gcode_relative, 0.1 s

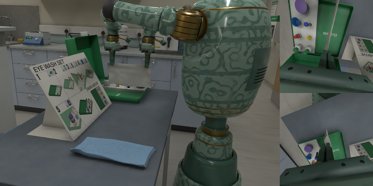R 402 63 1015, 3 2 -100, -46 89 1, 3. L 576 163 1013, 3 1 -100, -47 88 0, 3. Base. Camera -452 998 1249, 66 -69 -30, -71 -70 3

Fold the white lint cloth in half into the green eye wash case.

T1 G91 G1 X21.4 Y-9.0 Z0.8 A0.7 B-1.7 C1.0 S5.6
T2 G91 G1 X19.1 Y-5.2 Z0.9 A1.4 B-1.9 C1.0 S5.1
